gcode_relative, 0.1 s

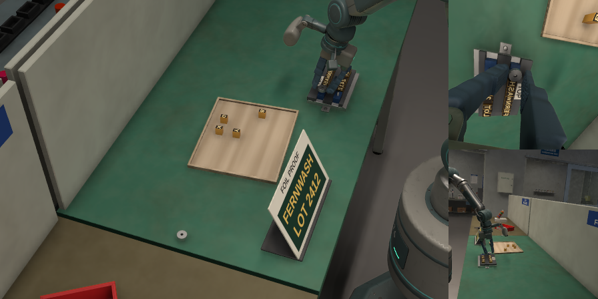R 349 -377 56, 21 -8 -97, 90 -38 22, 27. Base. Camera 547 1064 1225, 3 -71 -70, -100 -2 -3

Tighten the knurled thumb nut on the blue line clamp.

G91 G1 X0.3 Y1.7 Z0.4 A0.3 B-0.2 C11.6 S27.2
